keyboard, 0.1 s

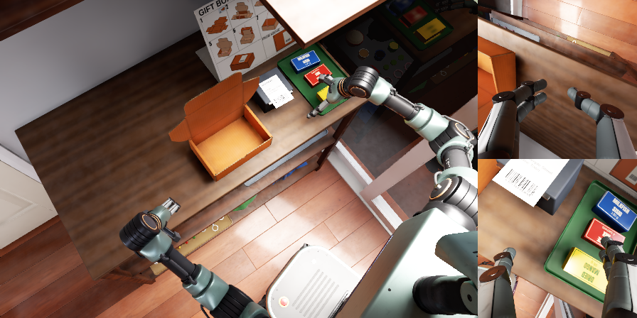R 285 1147 655, -37 88 30, 38 -15 91, 126, tips 0 -75 145, 12 74 146, -12 74 146. L -210 1113 230, 10 92 37, -61 35 -71, 32, tips 0 25 145, 12 -24 147, -12 -24 146. Base. Camera 2089, 1 94 34, 100 -1 0

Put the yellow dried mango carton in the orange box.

R> d16 f3 w12 k1 e7 j1
